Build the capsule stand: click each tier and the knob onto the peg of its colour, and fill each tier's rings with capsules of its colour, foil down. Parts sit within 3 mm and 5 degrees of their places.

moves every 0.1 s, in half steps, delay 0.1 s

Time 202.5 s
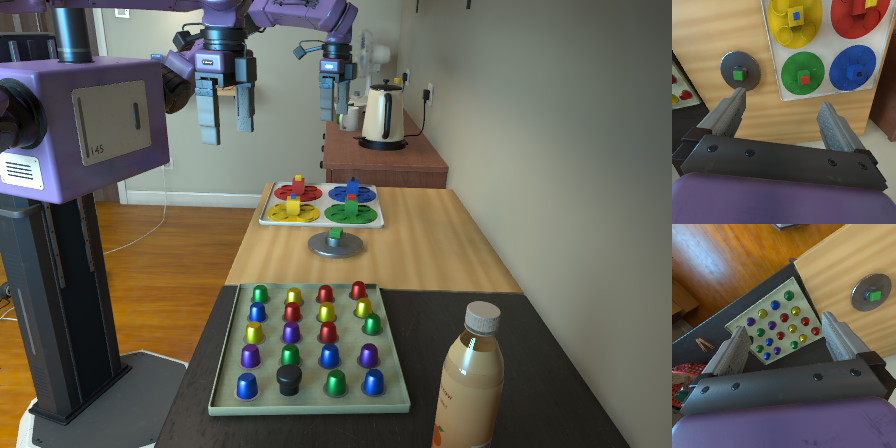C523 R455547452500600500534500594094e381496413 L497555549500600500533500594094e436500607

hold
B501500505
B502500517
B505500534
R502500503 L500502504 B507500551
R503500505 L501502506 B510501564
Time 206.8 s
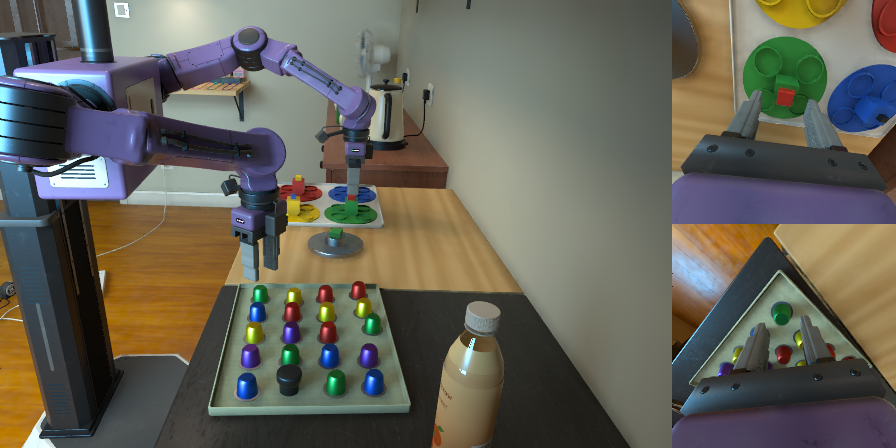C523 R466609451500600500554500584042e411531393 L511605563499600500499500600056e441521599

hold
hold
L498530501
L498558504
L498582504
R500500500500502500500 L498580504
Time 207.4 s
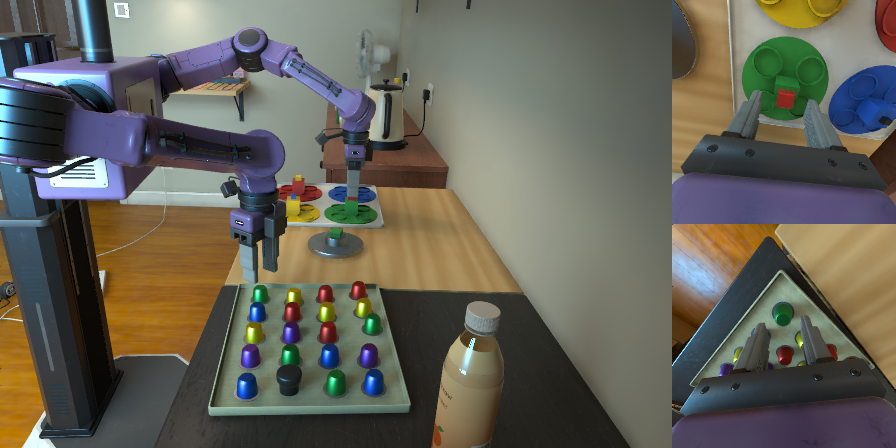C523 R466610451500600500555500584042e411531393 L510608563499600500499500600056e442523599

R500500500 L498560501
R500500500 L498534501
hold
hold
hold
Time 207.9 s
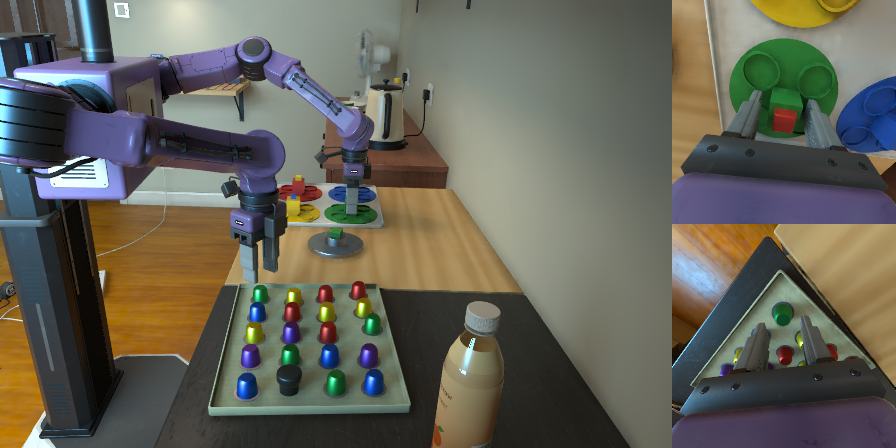C523 R466610451500600500555500583042e411531393 L510619563500600500499500600056e443528598

hold
L500500500500500500470
hold
hold
hold
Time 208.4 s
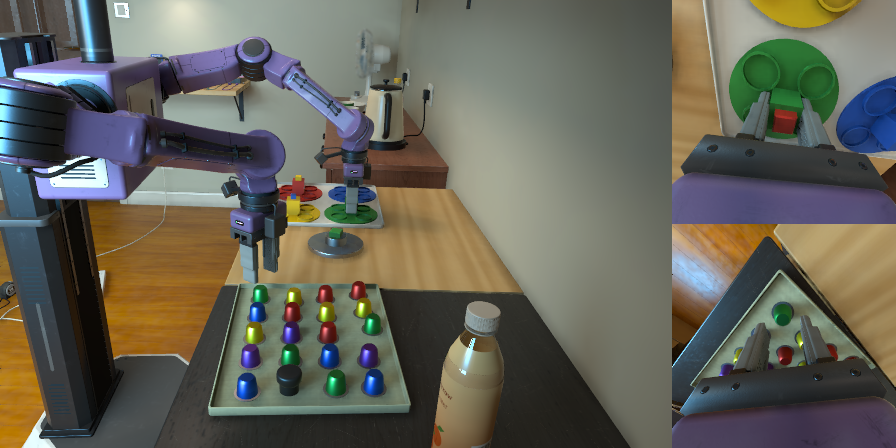C523 R466610451500600500555500583042e411531393 L510619563500600500499500600037e443528598

L499496498
L498480492500504500500
L496460481500508500500e494482501
L491440458500516500500e492474495
L487430436500524500500
L482434415500532500500
L481444406500536500500
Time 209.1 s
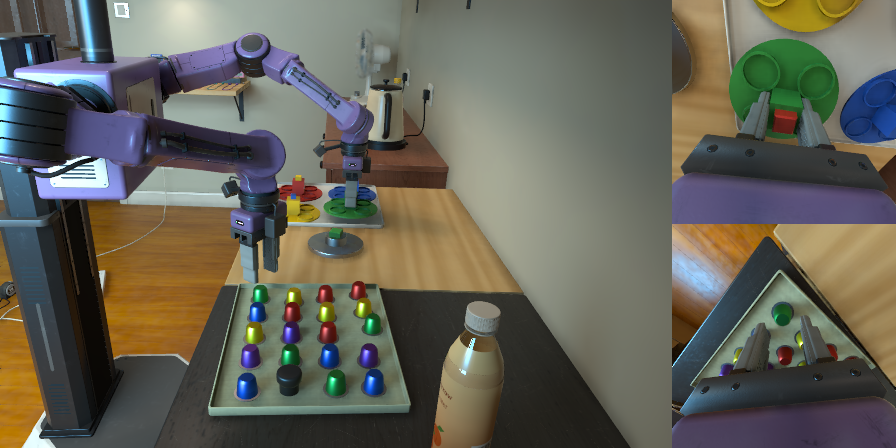C523 R466610451500600500555500583042e411531393 L509612559500600500505500600037e443525598

L481458414500534500500
L485472428500530500500
L491482454
L495492475
hold
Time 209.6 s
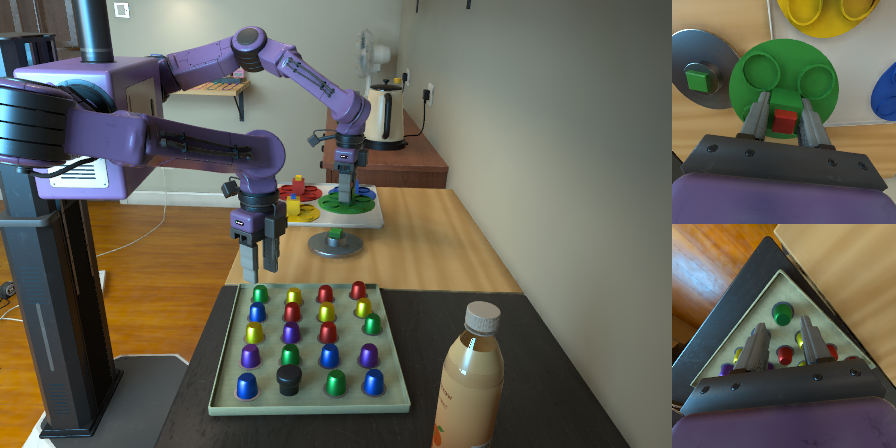C523 R466610451500600500555500583042e411531393 L506604544500600500526500597037e443521591

hold
hold
L500498500
R500502500 L501498497
R499522498 L497498479
R497542499 L491500454
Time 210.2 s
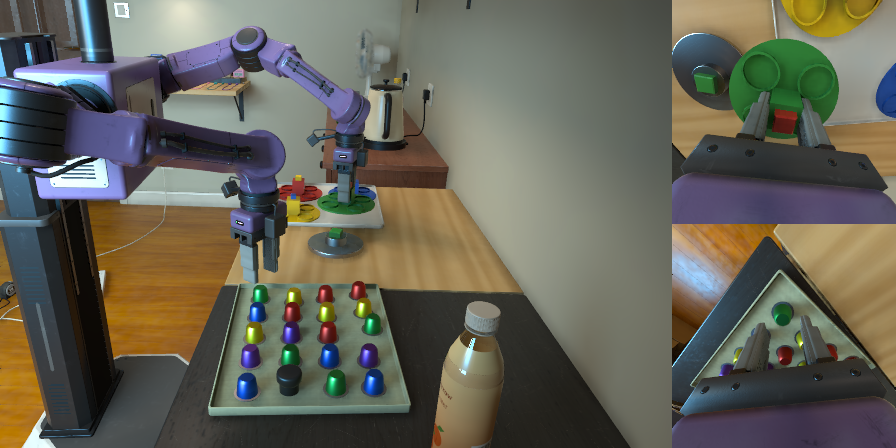C523 R466610451500600500555500583042e411531393 L506604542500600500527500596037e443521590

R496556498 L483500421e504506453
R496556498 L478500394e505510434
R497540499 L475500380e502514426
R497524499 L474502378499500498500
L477510395
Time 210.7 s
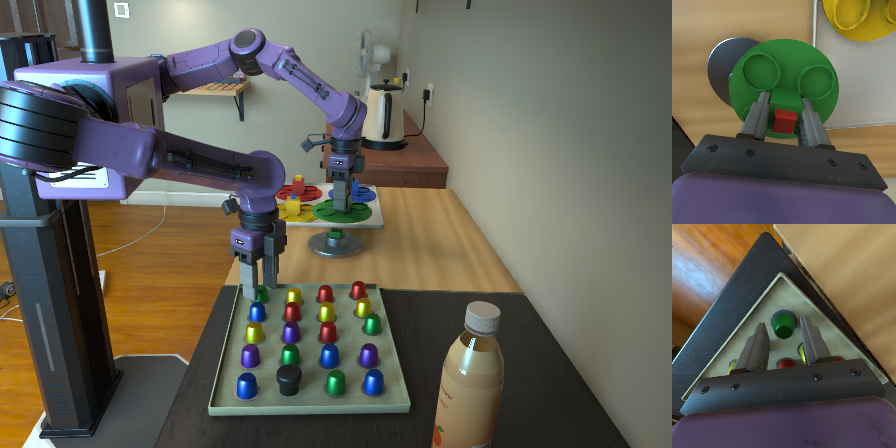C523 R466619451500600500555500583042e413532393 L503604527500600500527500596037e444522581

L481518418
L488526449
L495528473
L499528491
L499526498
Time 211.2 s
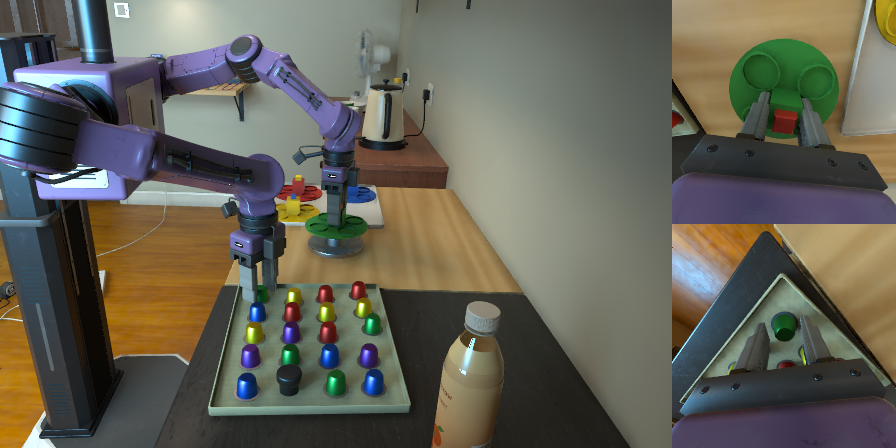C523 R466620451500600500555500583042e413533393 L500608514500600500527500596037e444526570

L500524500
L500522500
L500516500
hold
hold
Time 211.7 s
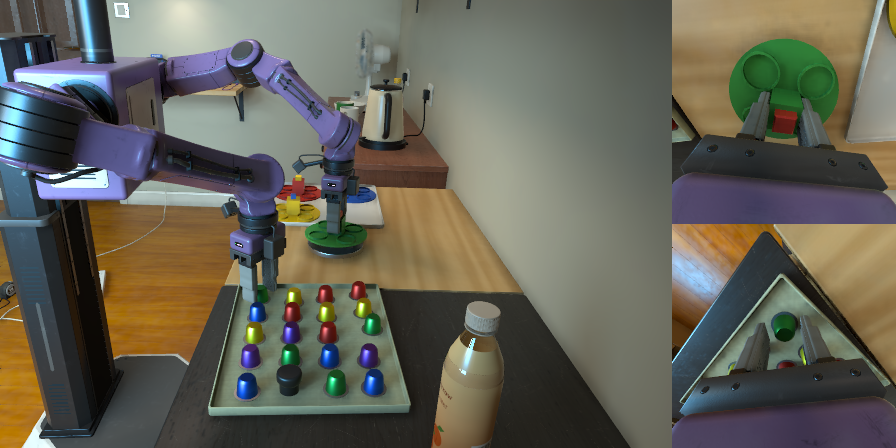C523 R466620451500600500555500583042e413533393 L500612513500600500527500596037e444528569

hold
L500510500
L500518500
L500524500
L500528500
R503500501
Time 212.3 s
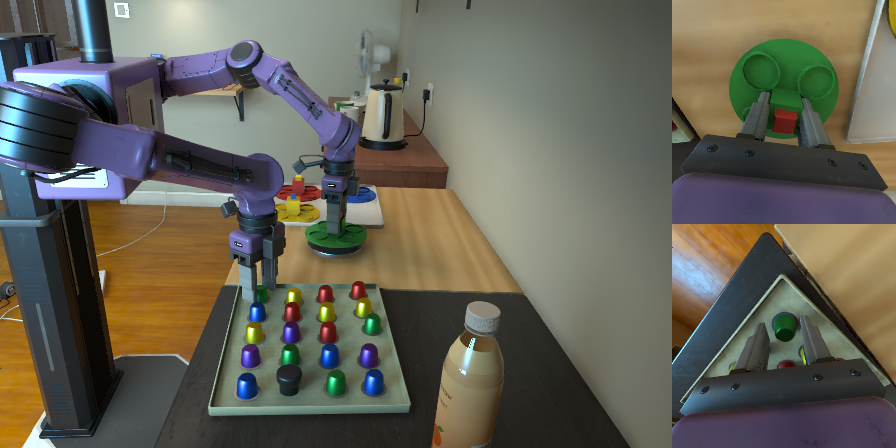C523 R466619451500600500555500583042e413533393 L500612513500600500527500596037e444529569

hold
L500516500
L498506501
L498500501
L498498501
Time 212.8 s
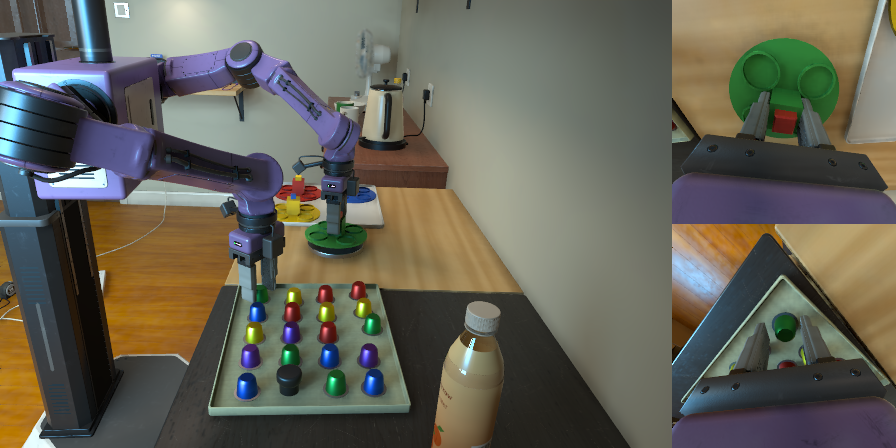C523 R466619451500600500555500583042e414533393 L500612513501600500527500596037e444529569

L498496501
hold
hold
hold
R498500501499500498482 L498496501501500502518
hold
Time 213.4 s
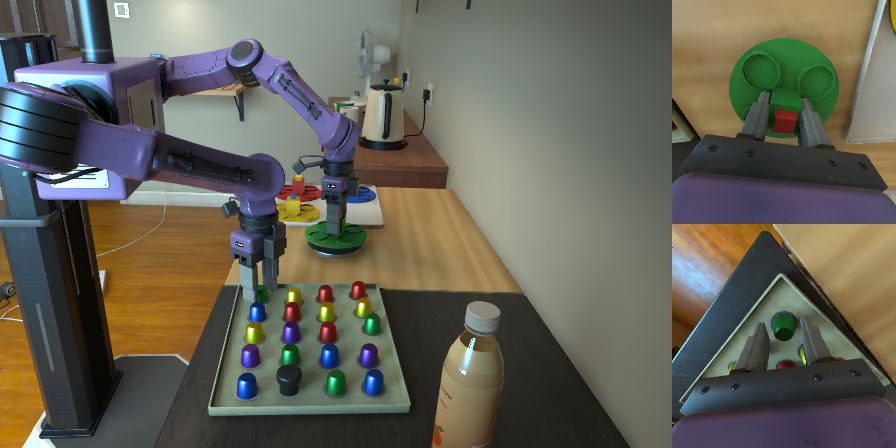C523 R466619451500600500555500583042e413533393 L500612513501600500527500596043e444528569

L500498500
hold
R504490507 L500488500e500498504
R511474522 L500462500e496484512
R521454546 L499428503e491466517
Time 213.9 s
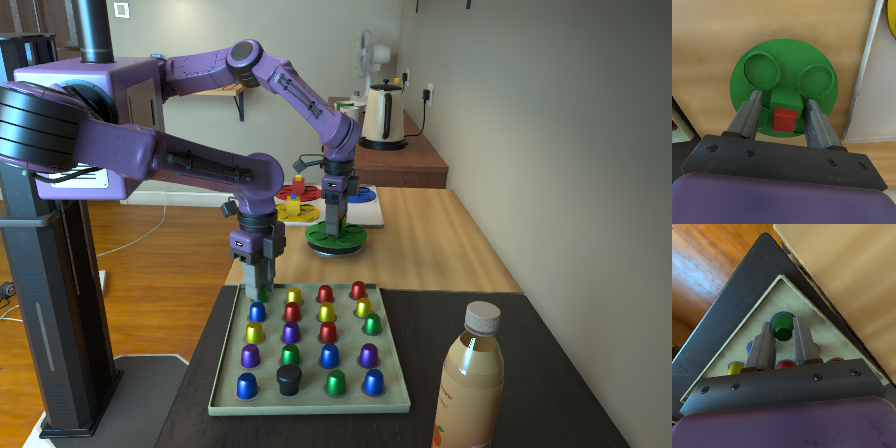C523 R466619451500600500555500583026e413533393 L500611513500600500527500596055e444528569

R529442576 L498394508500498500500e486448523
R539438600 L491382531500496500500e480428540
R545440618 L480390563500494500500e476418568
R548444627 L468416598500492500500e470416597
R550448633 L460444624500490500500e463424618
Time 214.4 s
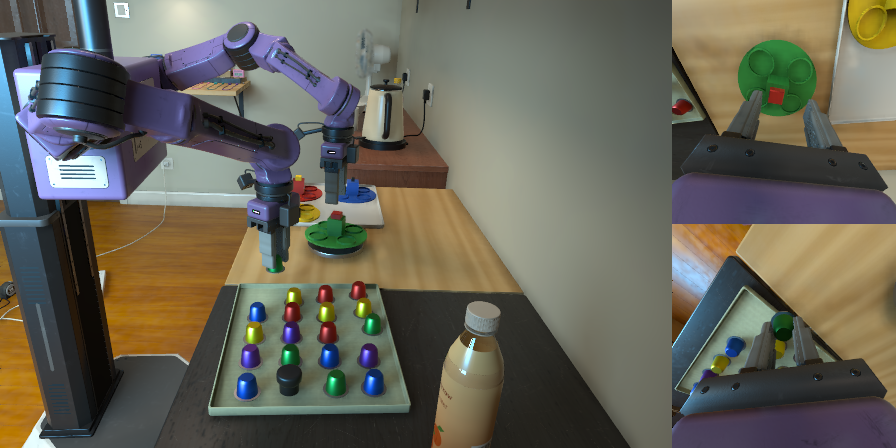C523 R472609466500600499555500583026e424524402 L499593518501600500525500597055e442519574

R551452635 L454470637500488500500e458438625
R552456637 L452488645501486502500e455452627
R554460636 L450502646499486503500
R552464637 L450512646499486503500
R552468637 L450520646499486503500
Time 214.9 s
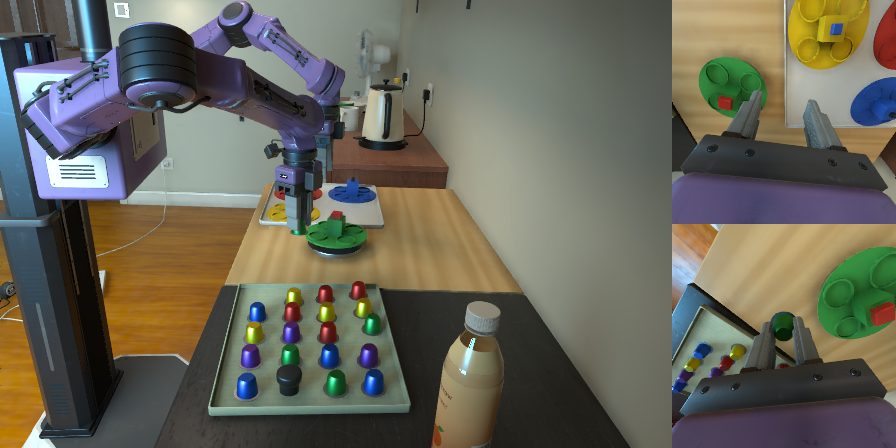C523 R482600491500600499555501583026e440517421 L491588543501600500517500598055e434507597

R553470639 L450526646501486502500e441494612
R554480636 L450530646501486502500e438504610
R554490633 L452534645501486502500e436514606
R545508613 L452538645501486502500e432518601
R531528579 L453542643501488502500e429524596
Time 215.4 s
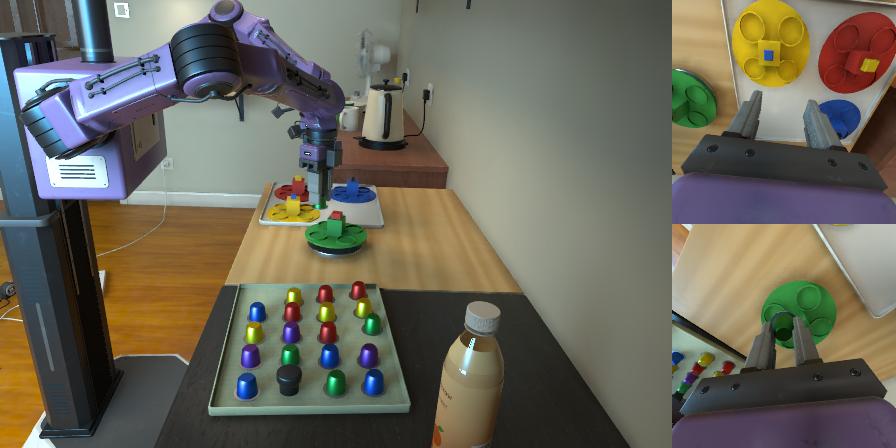C523 R491596516500600499555501583026e450517444 L482592570501600500509500600055e423505618

R520536544 L452546638501488502500e429530592
R510530517 L452550634501488502500e429538584
L457550619501490502500e437540573
L465548598501492502500
L477538570
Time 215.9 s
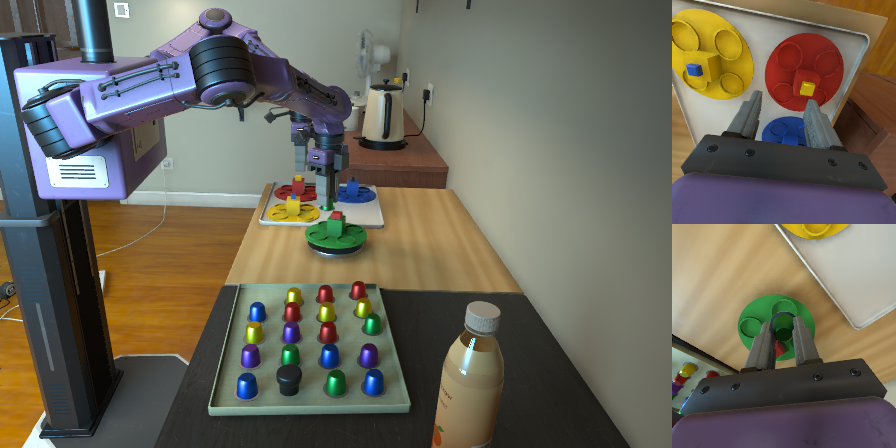C523 R495601524500600500555500583026e453522455 L474601595500600499501501600055e410511635

L485526542
L492514519502498499500
hold
hold
hold
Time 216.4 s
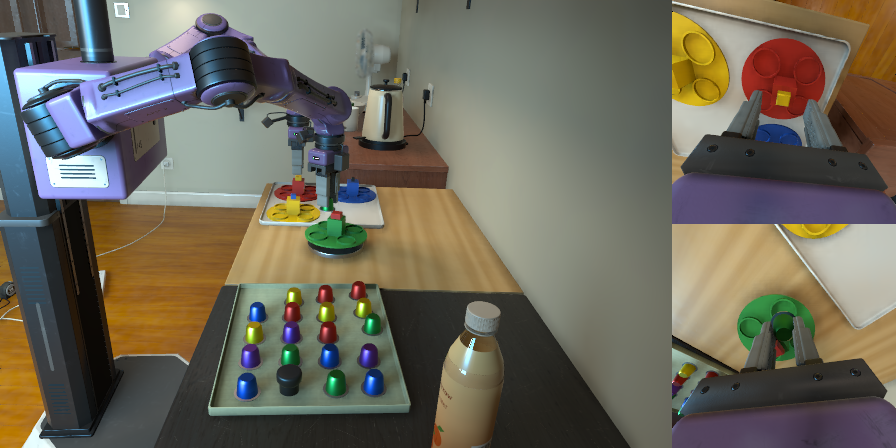C523 R495601524500600500555500583026e453522455 L471605602500600500499500600055e405514640

hold
R500522500
R499542498
R499556498
R500556500
R500546500
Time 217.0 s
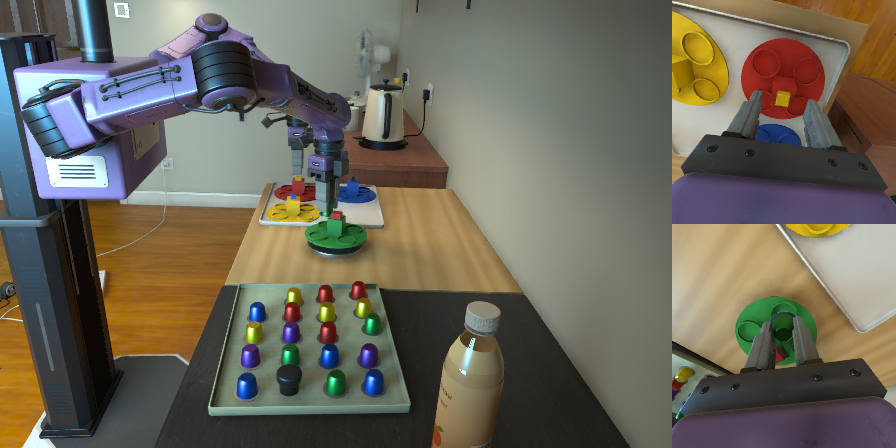C523 R495605524500600500555500583026e454524455 L471605602500600500499500600055e405514640

R498534501 L500498500
R500520500
hold
R500504500
hold
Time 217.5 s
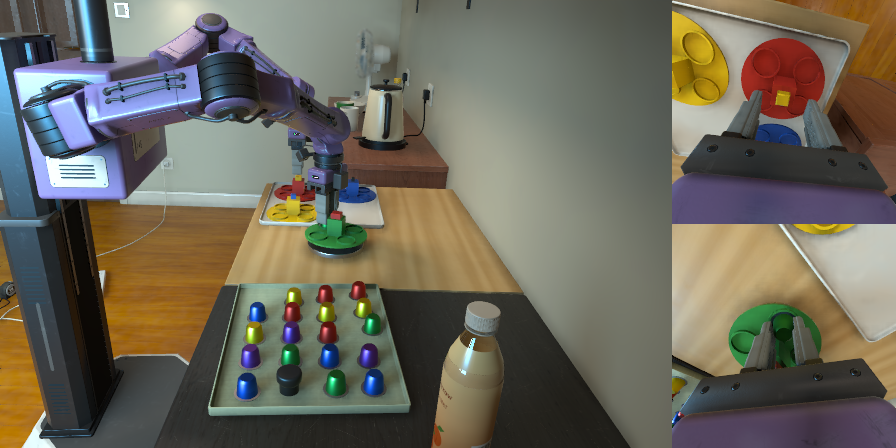C523 R495612524500600500555500583026e455527456 L471605602500600500499500600055e405514640

L500500500
hold
R500500500500500500516
hold
hold
hold
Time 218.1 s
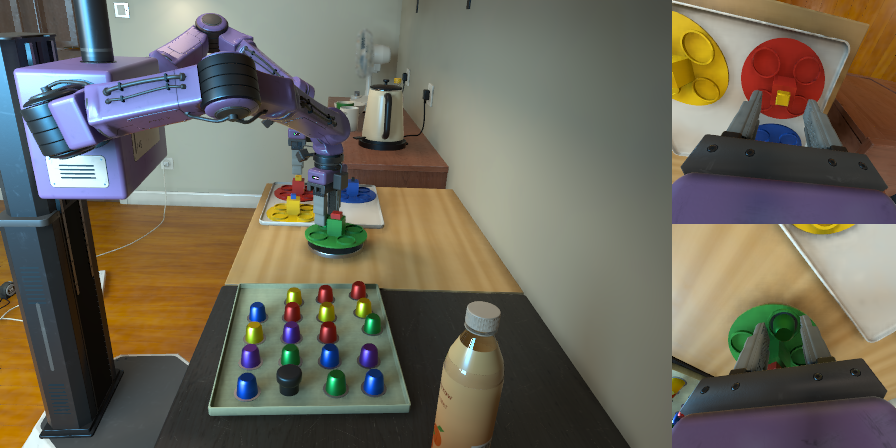C523 R495612524500600500555500583042e455527456 L471605602500600500499500600055e405514640

R500496500
R500474500
R501444497
R503410489
R503390475
R513398441
R522424405
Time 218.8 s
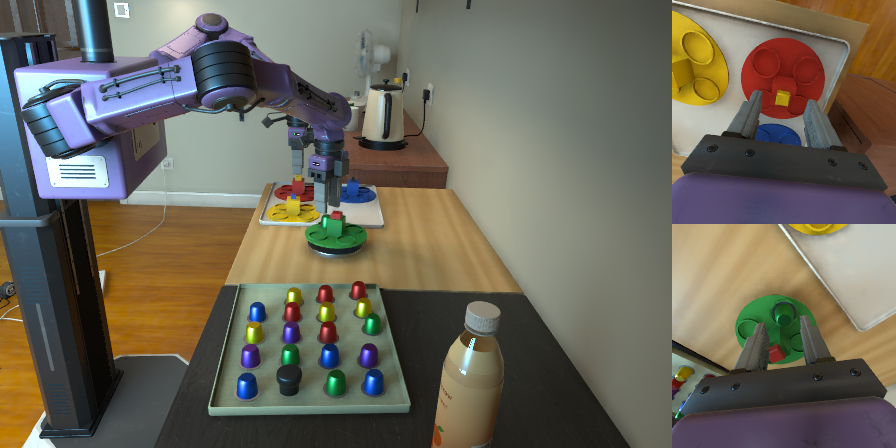C523 R495602523501600500555500583042e453522454 L471605602500600500499500600055e405514640

R527456374
R531482358
R533500352
R533512349
R533520349
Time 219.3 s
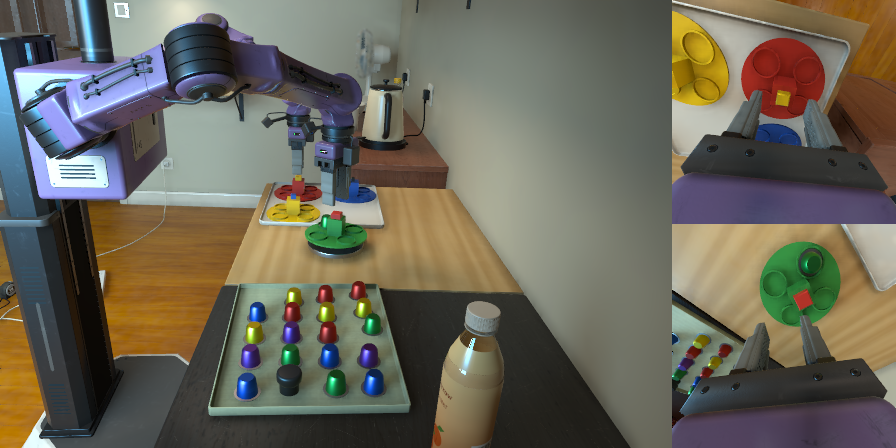C523 R500592501501600500555499583042e448517438 L471605602500600500499500600055e405514640

R533526349
R534530351
R534532351498500501500
R534536354
R532538355
